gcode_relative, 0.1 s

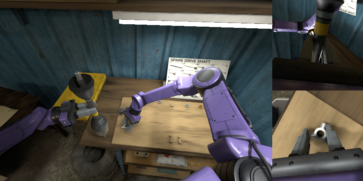R 485 -124 31, -10 46 -88, 98 22 0, 40. L 491 10 290, -16 -99 1, 99 -16 1, 25. Base. Head -23 45. Camera 125 -32 713, 65 -28 -71, -40 -92 0

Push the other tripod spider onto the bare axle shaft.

T1 G91 G1 X0.0 Y0.0 Z2.0 A0.0 B0.0 C0.0 S29.9
T2 G91 G1 X0.0 Y0.0 Z0.0 A0.0 B0.0 C0.0 S14.5
